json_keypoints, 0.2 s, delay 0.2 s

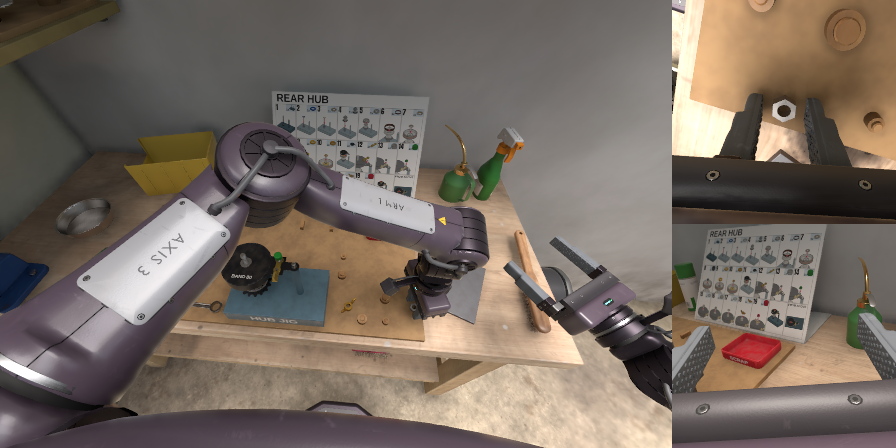R 414 -334 214, 86 51 0, 51 -86 0, 110. L 386 -158 26, 0 0 -100, 97 24 0, 32. Base. Camera 130 1 622, 63 5 -78, 8 -100 0
{"right": {"points": [310.7, -395.2, 213.9, 381.0, -278.2, 214.4, 447.1, -390.1, 214.1]}, "left": {"points": [385.8, -158.6, 145.7, 411.0, -151.9, 25.7, 360.9, -164.4, 25.6]}, "base": [0.0, 0.0, 0.000]}

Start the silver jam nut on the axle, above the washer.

{"right": {"points": [311.0, -394.8, 213.9, 381.2, -277.8, 214.3, 447.4, -389.8, 214.1]}, "left": {"points": [385.9, -158.8, 144.9, 401.7, -154.5, 25.0, 370.3, -162.4, 24.9]}, "base": [-0.1, 0.0, 0.000]}
